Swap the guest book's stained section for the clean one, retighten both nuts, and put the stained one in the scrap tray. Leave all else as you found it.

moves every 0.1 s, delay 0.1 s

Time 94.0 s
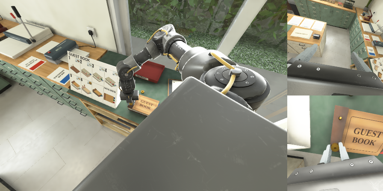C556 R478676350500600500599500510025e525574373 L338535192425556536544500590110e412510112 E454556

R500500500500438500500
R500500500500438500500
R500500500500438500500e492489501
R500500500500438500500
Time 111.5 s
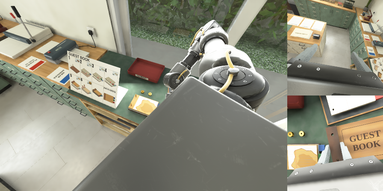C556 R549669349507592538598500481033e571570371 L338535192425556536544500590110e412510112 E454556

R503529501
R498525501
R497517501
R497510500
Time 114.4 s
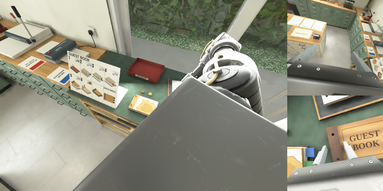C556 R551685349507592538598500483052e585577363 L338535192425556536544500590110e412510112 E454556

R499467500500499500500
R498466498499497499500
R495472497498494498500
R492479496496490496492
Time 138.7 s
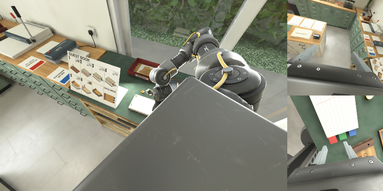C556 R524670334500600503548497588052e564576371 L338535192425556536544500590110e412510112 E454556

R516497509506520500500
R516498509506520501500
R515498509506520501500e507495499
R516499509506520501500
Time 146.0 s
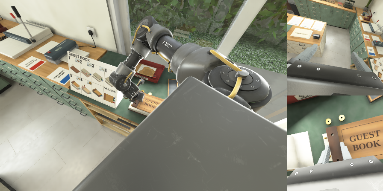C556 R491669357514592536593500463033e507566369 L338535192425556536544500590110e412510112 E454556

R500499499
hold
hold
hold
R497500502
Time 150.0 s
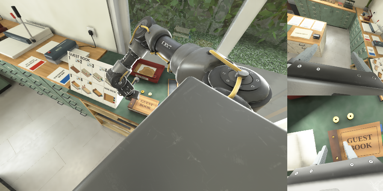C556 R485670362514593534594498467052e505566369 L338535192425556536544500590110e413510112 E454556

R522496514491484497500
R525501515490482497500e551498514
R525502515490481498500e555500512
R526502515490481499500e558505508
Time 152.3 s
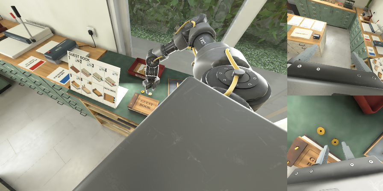C556 R513679378500600499584500554042e556566375 L338535192425556536544500590110e412510112 E454556

R499508500
R499514500
R500518501
R500519501
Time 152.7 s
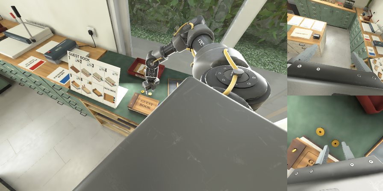C556 R512683379500600499584500554042e555568375 L338535192425556536544500590110e412510112 E454556

R500517500
R500512500
R500507500
hold
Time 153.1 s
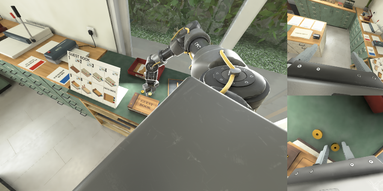C556 R512689379500600499584500554042e553572374 L338535192425556536544500590110e412510112 E454556

hold
R501500500500500500460
R501500500500500500460
R500500500500500500460
R500500500500500500465
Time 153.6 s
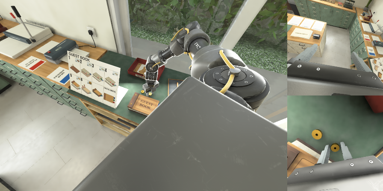C556 R513689379500600499584500554028e552572374 L338535192425556536544500590110e412510112 E454556

hold
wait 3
R500495500500498500500
R500488500500495500500
R500477500501490500500
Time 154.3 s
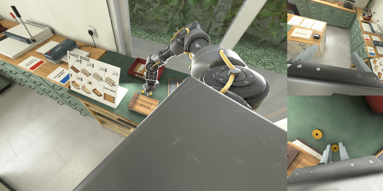C556 R513688379500600499583500555025e553572374 L338535192425556536544500590110e412510112 E454556

R499468499500487500500
R497460498500483500500
R494459495500481500500
R487465489500481500500
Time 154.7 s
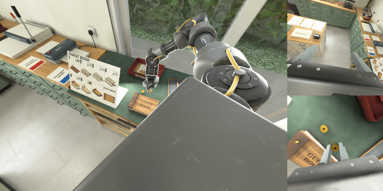C556 R512675378500600500572500570025e556565375 L338535192425556536544500590110e412510112 E454556

R479475482500482499500e484485504
R469485475499482499500e471491505
R463493470500483500500e461496504
R460498467500484500500e457503502
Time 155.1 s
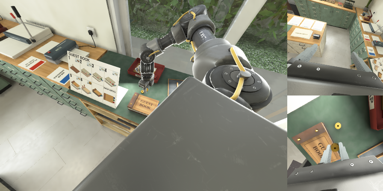C556 R503666371500600500553500585025e552558376 L338534192425556536543500590110e412510112 E454556

R459498466500484500500e454504500
R461498467499484500500e455505498
R463498468499485500500e455503496
R468498473500487500500
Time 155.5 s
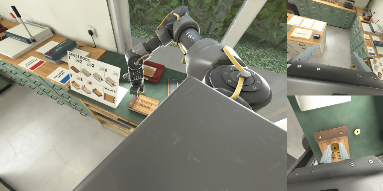C556 R488666358500600500534500594025e536560377 L338535192425556536544500590110e413510112 E454556

R474499479500490500500
R484499487500494501500
R491499493500497501500
R497499497
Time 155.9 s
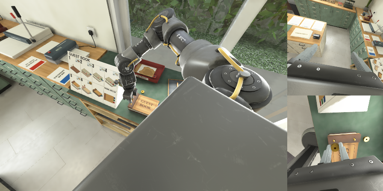C556 R479666351500600500522500597025e524561375 L338535192425556536544500590110e413510112 E454556

R499500499500499500500
hold
hold
hold
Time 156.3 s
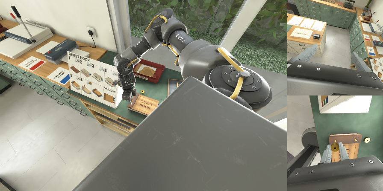C556 R478666351500600500521500598025e522561375 L338535192425556536544500590110e412510112 E454556

hold
hold
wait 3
R500503500
R500507500
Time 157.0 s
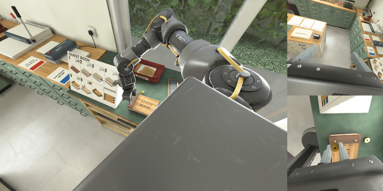C556 R478666351500600500521500598025e522561375 L338535192425556536544500590110e412510112 E454556

R501513500
R501517500
R500517500
R500515500
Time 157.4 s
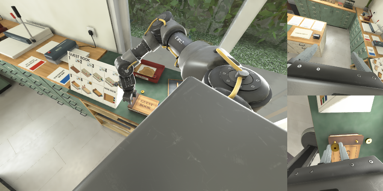C556 R479670351500600500521500598025e522564374 L338535192425556536544500590110e412510112 E454556

R500512500
R500509500
R500507500
R500509500
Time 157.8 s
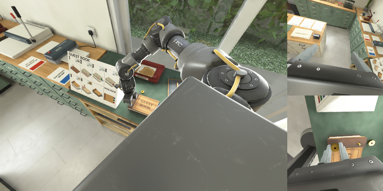C556 R478674351500600500521500598025e521567374 L338535192425556536544500590110e412510112 E454556

hold
hold
hold
R500501501500522500500
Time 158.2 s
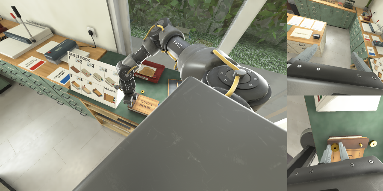C556 R479676351500600500521500598025e521569374 L338535192425556536544500590110e412510112 E454556

R500501501500543500500e503505500
R500501501500557500500
R500501501500558500500
R500501501500559500500
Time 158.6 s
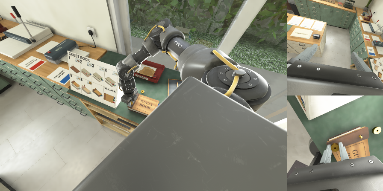C556 R479676351500600500561500580025e522570374 L338535192425556536544500590110e412510113 E454556

R500501501500560500500
R500501501500560500500e505508499
R500501501500560500500
R500501501500560500500
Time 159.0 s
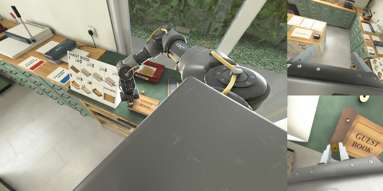C556 R478676351500600500599500515025e525574373 L338535192425556536544500590110e412510112 E454556

R500501501499560500500
R500501501499560500500
R500501501500560500500e504508498
R500501501500559500500
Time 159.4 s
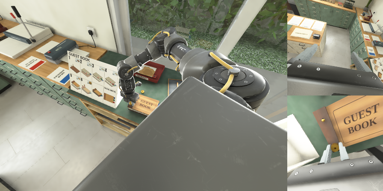C556 R479676351500600500581500441025e527577373 L338535192425556536544500590110e412510113 E454556

R500501501500559500500
R500501501500559500500
R500501501500560500500e503507498
R500501501500560500500
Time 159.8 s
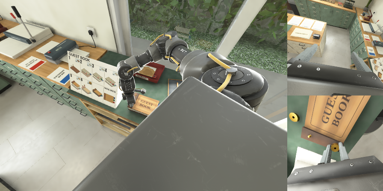C556 R479676351500600500517500401025e529581372 L338535192425556536544500590110e412510112 E454556

R500501501500560500500
R500501501500559500500
R500501501499556500500e503506498
R500501501499538500500
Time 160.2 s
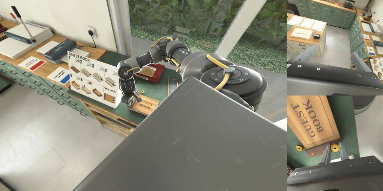C556 R479676351500600500443500418025e530583371 L338535192425556536544500590110e412510112 E454556

R500501501500518500500
R500501501500505500500
hold
hold
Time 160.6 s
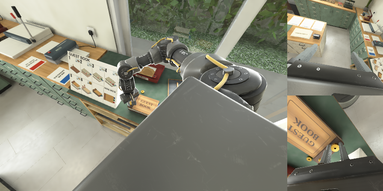C556 R479676351500600500419500441025e530584371 L338535192425556536544500590110e412510113 E454556

R500501501500494500514
R500501501500486500511
R500501501500468500500
R500499500500452500500
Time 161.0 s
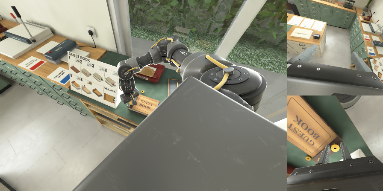C556 R479677351500600500424500435038e530584371 L338535192425556536544500590110e412510112 E454556

R500499500500442500500
R500499500500440500500e496490503
R500500500500439500500
R500500500500439500500
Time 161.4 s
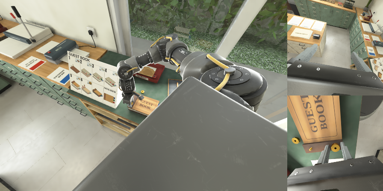C556 R479677351500600500482500402036e529582371 L338535192425556536544500590110e412510112 E454556

R500500500500439500500
R500499500500439500500e495490503
R500499500500439500500
R500499500499440500500
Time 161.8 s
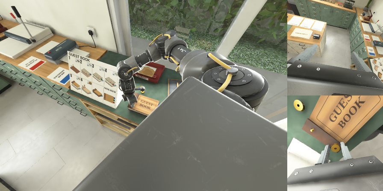C556 R479677351500600500558500419036e527579372 L338535192425556536544500590110e412510112 E454556

R500500500499439500500e495490502
R500501500500440501500
R500500500500440501500
R501500500500439500500
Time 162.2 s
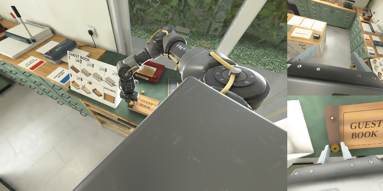C556 R478676351500600500599500485036e525575373 L338535192425556536544500590110e413510112 E454556

R500499500500439500500e492489501
R500500500500439500500
R500500500500439500500
R500500500500440500500
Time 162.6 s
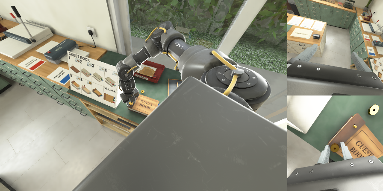C556 R479676351500600500579500561036e523571373 L338535192425556536544500590110e412510112 E454556

R500499500500440501500e494488501
R500499500500440501500
R500500500500439500500
R500500500500439500500e498498500
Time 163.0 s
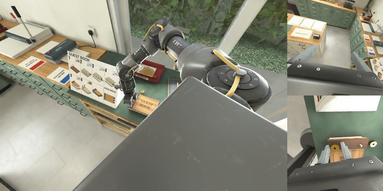C556 R479676351500600500511500599036e520568373 L338535192425556536544500590110e412510112 E454556

R500500500500440500500
R501500500500440500500e501501500
R500500500500439500500e501501500
R500500500500439500500
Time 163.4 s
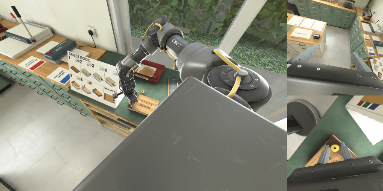C556 R479676351500600500436500577036e519566373 L338535192425556536544500590110e412510112 E454556

R500500500500439500500
R500500500500447500465
R500499500500484500500
R501500500500527500500
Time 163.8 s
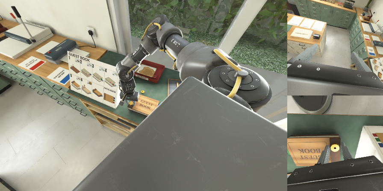C556 R478677351500600500400500510036e518565373 L338535192425556536544500590110e412510112 E454556

R500500500499555500500
R500500500500562500500e507510500
R500500500500562500500
R500500500500562500500
